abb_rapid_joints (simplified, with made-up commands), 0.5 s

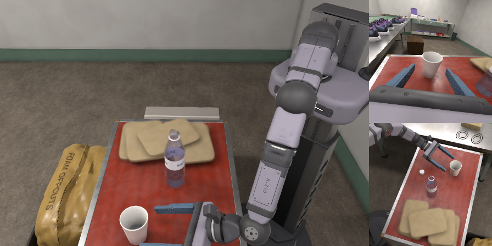R joints -19 88 57 -87 65 -37, 661 -59 71, 48 -80 -37, -86 -51 0, 104. Torso joints 869. Camera 917 325 805, -54 -55 -63, -72 70 0
MoveAbsJ [-18.6,88.5,57.3,-87.2,65.5,-37.0], v10, fine, tool0;
g_MoveTo 103.5;
Set_torso [868.9];

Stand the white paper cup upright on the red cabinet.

MoveAbsJ [-23.0,81.0,66.1,-83.8,68.0,-35.5], v150, fine, tool0;
